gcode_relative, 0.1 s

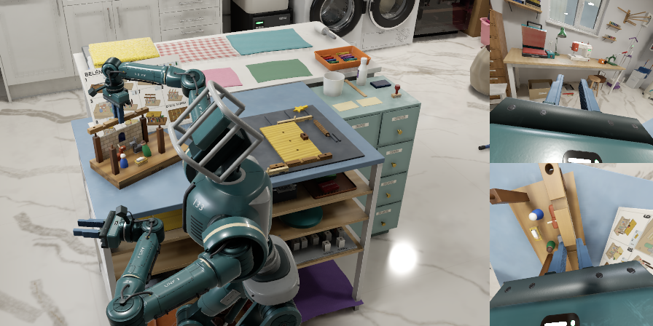R 342 -617 182, 0 0 -100, 54 -84 0, 19. L 455 13 187, 97 -26 0, -26 -97 -1, 30. Base. Camera 236 1313 1225, -16 -82 -55, -98 19 0

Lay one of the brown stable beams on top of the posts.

T1 G91 G1 X0.5 Y-0.2 Z-1.0 A0.0 B0.0 C0.0 S0.0
